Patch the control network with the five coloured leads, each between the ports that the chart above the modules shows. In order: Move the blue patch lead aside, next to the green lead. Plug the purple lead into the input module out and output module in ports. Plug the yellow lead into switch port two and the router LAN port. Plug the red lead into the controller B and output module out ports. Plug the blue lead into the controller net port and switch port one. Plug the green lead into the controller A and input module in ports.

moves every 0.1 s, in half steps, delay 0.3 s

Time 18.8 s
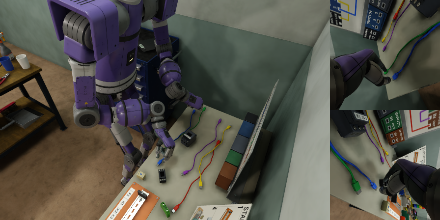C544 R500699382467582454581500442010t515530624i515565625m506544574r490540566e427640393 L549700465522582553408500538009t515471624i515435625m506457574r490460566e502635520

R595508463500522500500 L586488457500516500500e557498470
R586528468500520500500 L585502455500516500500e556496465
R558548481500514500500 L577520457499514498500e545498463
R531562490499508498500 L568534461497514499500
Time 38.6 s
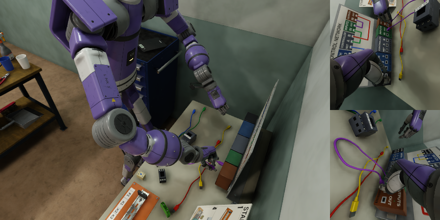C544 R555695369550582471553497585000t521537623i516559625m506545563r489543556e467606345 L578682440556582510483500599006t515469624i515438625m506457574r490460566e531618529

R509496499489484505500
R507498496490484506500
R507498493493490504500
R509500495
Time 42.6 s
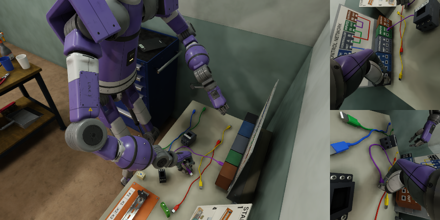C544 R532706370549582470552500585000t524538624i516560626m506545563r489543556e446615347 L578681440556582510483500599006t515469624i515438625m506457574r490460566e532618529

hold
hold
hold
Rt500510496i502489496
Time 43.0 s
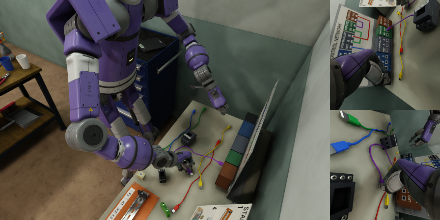C544 R532707370549582470552500585000t523538624i516560626m506545563r489543556e446615347 L578682440556582510483500599006t515469624i515438625m506457574r490460566e532618529

Rt500504499i501496499
Rt500499500i500501500
hold
Rt500498500i500501500
Rt500497500i499501500
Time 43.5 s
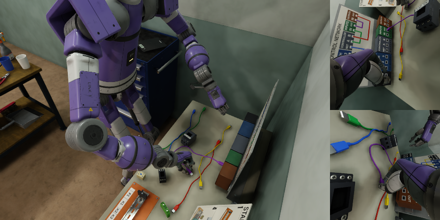C544 R532707370549582470552500585000t523538624i516561626m506545563r489543556e446615347 L578681440556582510483500599006t515469624i515438625m506457574r490460566e532618529

Rt500496500i499503499
Rt501496500
hold
Rt501497500
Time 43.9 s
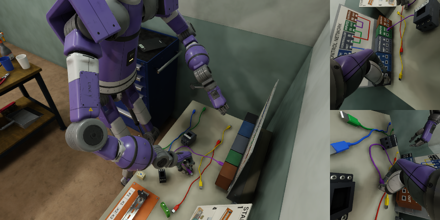C544 R532707370549582470552500585003t523536624i515563626m506545563r489543556e446615347 L578681440556582510483500599006t515469624i515438625m506457574r490460566e532618529

hold
Ri500499500
hold
Rt501500501
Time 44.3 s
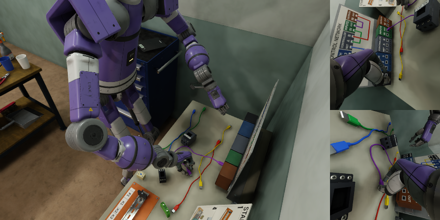C544 R532707370549582470552500585008t523532623i515565625m506545563r489543556e446615347 L578681440556582510483500599006t515469624i515438625m506457574r490460566e532618529

hold
hold
hold
R500504500500504500500t501501500
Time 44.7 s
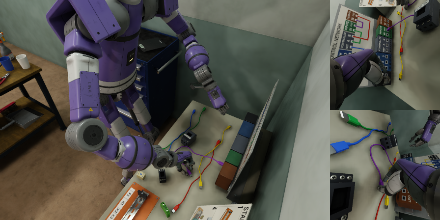C544 R532707370549582470552500585008t523532624i515565625m506545563r489543556e446615347 L578681440556582510483500599006t515469624i515438625m506457574r490460566e532618529

R499506503500510500500
R499508503500518500500
R502506503500524500500
R500506504500528500500t503501499
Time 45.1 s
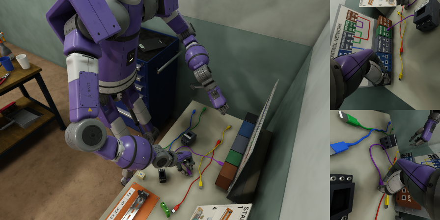C544 R532707370549582469553500585008t523532624i515565625m506545563r489543556e445616347 L578681440556582510483500599006t515469624i515438625m506457574r490460566e532618529

R499506503500532500500t504502499
R499506503500534500500t505503499
R498504504500534500500t506502499
R498506504500536500500
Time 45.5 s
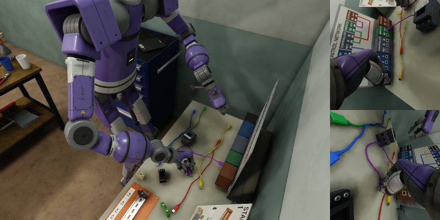C544 R532707370543582462566500575009t520531624i515565625m506545563r489543556e437625357 L578682440556582510483500599006t515469624i515438625m506457574r490460566e532618529

R498506501499534498500t507501499
R497506502500532500500
R497506502500526500500t508501500
R498506504500520500500t508500500
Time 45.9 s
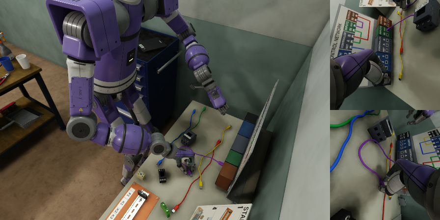C544 R532707370531582451585500553007t520533623i515565625m506545563r489543556e431635373 L578681440556582510483500599006t515469624i515438625m506457574r490460566e532618529

R498506504500514500500t508499500
hold
Rt509498500
hold
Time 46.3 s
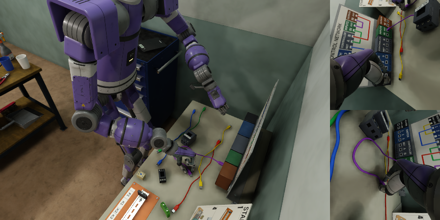C544 R531707370522582447592500538005t521535623i515565625m506545563r489543556e430640388 L578681440556582510483500599006t515469624i515438625m506457574r490460566e532618529

Rt509498501
hold
hold
R496504500t508495500i500501500m500500501r500500501
